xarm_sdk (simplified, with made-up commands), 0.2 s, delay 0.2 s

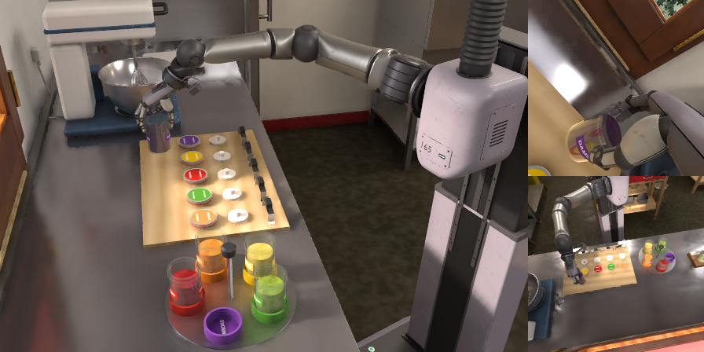R 537 -524 990, 0 0 -100, 94 -34 0, 50, tips 13 10 105, 20 72 106, 5 73 105, -8 34 48. Base. Camera 964 689 1658, -44 -72 -55, -85 52 0
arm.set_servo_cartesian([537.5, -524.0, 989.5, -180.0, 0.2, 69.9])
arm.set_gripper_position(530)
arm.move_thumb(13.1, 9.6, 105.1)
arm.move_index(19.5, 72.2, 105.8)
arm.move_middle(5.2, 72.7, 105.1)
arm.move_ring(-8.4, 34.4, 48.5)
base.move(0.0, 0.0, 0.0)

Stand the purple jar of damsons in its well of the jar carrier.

arm.set_servo_cartesian([562.0, -410.6, 1019.0, -180.0, 0.0, 69.9])
arm.set_gripper_position(371)
arm.move_thumb(14.2, 34.5, 100.1)
arm.move_index(18.6, 60.6, 105.0)
arm.move_middle(5.1, 58.5, 102.3)
arm.move_ring(-8.4, 35.3, 47.6)
